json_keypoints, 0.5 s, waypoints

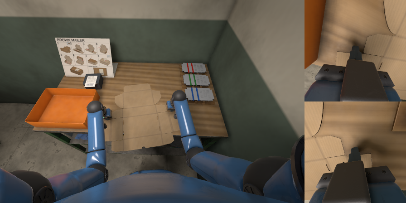R 556 -167 835, 21 2 -98, 10 -100 0, 0. L 512 281 835, 23 2 -97, 10 -99 0, 0. Base. Head -3 56. Camera 99 -3 1626, 56 -3 -83, -5 -100 0
{"right": {"points": [530.4, -169.7, 951.9, 555.1, -156.7, 834.8, 557.0, -176.6, 834.7]}, "left": {"points": [484.8, 278.4, 951.7, 513.1, 270.9, 834.9, 511.0, 290.8, 834.9]}, "base": [0.0, 0.0, 0.000], "head": [-0.052, 0.979]}

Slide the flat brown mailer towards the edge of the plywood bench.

{"right": {"points": [533.3, -170.0, 948.3, 557.6, -157.4, 831.0, 559.8, -177.3, 831.0]}, "left": {"points": [481.6, 277.7, 948.9, 507.4, 270.6, 831.5, 505.1, 290.5, 831.5]}, "base": [-0.1, 0.3, 0.000]}
